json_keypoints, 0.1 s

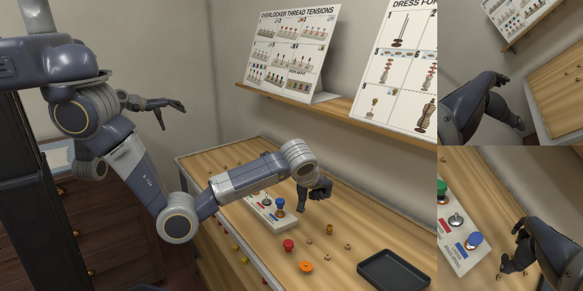R 577 -304 82, 0 2 -100, 91 41 1, 33, tips 16 13 113, 16 79 112, 6 43 75, -10 40 67, -21 39 60. L 399 351 201, 50 0 -87, -87 0 -50, 96, tips 15 12 123, 21 -106 124, 4 -106 125, -13 -107 122, -28 -104 102. Base. Camera 93 -819 589, 36 84 -41, 90 -43 -8
{"right": {"points": [577.1, -306.7, 202.1, 553.1, -314.8, 81.8, 601.6, -292.9, 82.5], "thumb": [16.5, 13.0, 113.1], "index": [16.1, 79.4, 112.4], "middle": [6.5, 43.1, 74.5], "ring": [-9.9, 40.5, 66.6], "little": [-21.0, 38.6, 59.6]}, "left": {"points": [338.8, 351.0, 305.5, 348.4, 350.7, 172.6, 448.9, 350.4, 230.4], "thumb": [15.0, 12.0, 123.1], "index": [21.1, -105.7, 124.2], "middle": [4.0, -106.2, 125.3], "ring": [-12.5, -106.9, 121.6], "little": [-28.2, -104.4, 102.2]}, "base": [0.0, 0.0, 0.000]}

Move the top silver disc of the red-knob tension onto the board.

{"right": {"points": [560.0, -268.0, 217.5, 540.0, -272.7, 97.3, 578.8, -254.0, 97.8], "thumb": [16.2, 20.0, 107.0], "index": [16.0, 75.9, 108.6], "middle": [6.5, 43.1, 74.6], "ring": [-9.9, 39.9, 66.3], "little": [-20.7, 38.6, 59.7]}, "left": {"points": [339.0, 351.0, 305.4, 348.7, 350.6, 172.5, 449.2, 350.3, 230.4]}}
